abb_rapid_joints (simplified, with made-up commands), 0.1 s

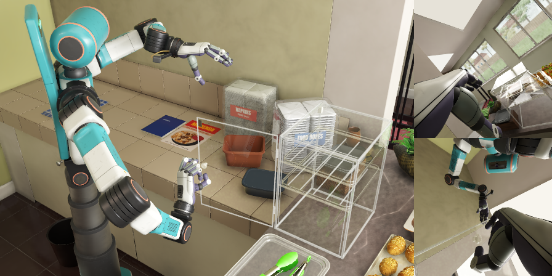R joints 38 77 -92 106 -128 -91 140, 384 -267 186, 90 40 20, -35 36 86, 22, tips 16 19 106, 16 77 105, 6 36 86, -8 31 78, -18 33 70. L joints 105 23 -76 123 38 -71 73, 477 -137 447, 50 -36 -79, -64 46 -62, 93, tips 15 9 122, 22 -103 119, 4 -105 123, -12 -105 120, -29 -102 98. Torso joints 383. Camera 30 -1411 983, 27 82 -50, 94 -33 -3
T_ROB_R: MoveAbsJ [37.9,76.8,-92.2,106.3,-127.7,-90.6,140.3], v10, fine, tool0;
T_ROB_R: g_MoveTo 22.4;
T_ROB_R: Set_thumb [16.3,19.2,105.7];
T_ROB_R: Set_index [16.5,76.9,105.2];
T_ROB_R: Set_middle [6.1,36.3,86.5];
T_ROB_R: Set_ring [-8.4,31.2,78.2];
T_ROB_R: Set_little [-18.0,32.6,70.1];
T_ROB_L: MoveAbsJ [104.7,22.8,-75.8,122.7,38.2,-70.7,73.4], v10, fine, tool0;
T_ROB_L: g_MoveTo 93.1;
T_ROB_L: Set_thumb [15.0,9.4,122.1];
T_ROB_L: Set_index [21.5,-103.5,119.0];
T_ROB_L: Set_middle [4.1,-105.2,122.9];
T_ROB_L: Set_ring [-12.1,-105.3,119.8];
T_ROB_L: Set_little [-28.5,-101.9,98.2];
Set_torso [383.3];

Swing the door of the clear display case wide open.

T_ROB_R: MoveAbsJ [36.3,79.8,-92.9,107.9,-128.8,-93.1,140.2], v150, fine, tool0;
T_ROB_R: g_MoveTo 22.7;
T_ROB_R: Set_thumb [16.3,20.0,105.3];
T_ROB_R: Set_index [16.1,76.9,105.4];
T_ROB_R: Set_middle [6.0,36.4,86.5];
T_ROB_R: Set_ring [-8.4,31.2,77.4];
T_ROB_R: Set_little [-18.3,32.6,71.0];
T_ROB_L: Set_thumb [14.9,9.5,122.1];
T_ROB_L: Set_index [21.4,-103.0,119.1];
T_ROB_L: Set_middle [4.0,-104.4,123.4];
T_ROB_L: Set_ring [-12.1,-104.8,120.0];
T_ROB_L: Set_little [-28.4,-102.4,98.5];
